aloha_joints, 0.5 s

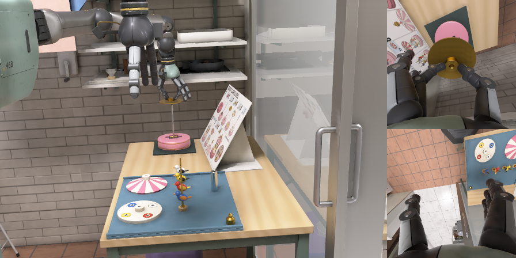R joints 138 30 -119 112 -72 37 77, 474 -152 443, 0 0 -100, 0 100 0, 126, tips 0 -75 145, 23 74 147, 0 74 147, -23 74 147. L joints 100 72 -112 47 -80 8 46, 451 741 240, 3 7 -100, -94 34 0, 22, tips 0 21 144, 23 -78 145, 0 -19 146, -23 -78 145. Torso joints 871. Base. Camera 634 -1063 591, -5 96 -27, 100 4 -4
[1.747, 1.253, -1.953, 0.817, -1.393, 0.132, 0.802, 0.17, 0.000, 0.021, 0.144, 0.023, -0.078, 0.145, 0.000, -0.019, 0.146, -0.023, -0.078, 0.145, 2.412, 0.527, -2.083, 1.960, -1.262, 0.637, 1.345, 1.00, 0.000, -0.075, 0.145, 0.023, 0.074, 0.147, 0.000, 0.074, 0.147, -0.023, 0.074, 0.147, 0.871, 0.000, 0.000, 0.000]

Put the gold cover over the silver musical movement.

[1.727, 1.207, -1.969, 0.746, -1.395, 0.153, 0.778, 0.06, 0.000, 0.012, 0.142, 0.023, -0.078, 0.145, 0.000, -0.005, 0.141, -0.023, -0.078, 0.145, 2.412, 0.528, -2.082, 1.961, -1.262, 0.637, 1.345, 1.00, 0.000, -0.075, 0.145, 0.023, 0.074, 0.147, 0.000, 0.074, 0.147, -0.023, 0.074, 0.147, 0.871, 0.000, 0.000, 0.000]
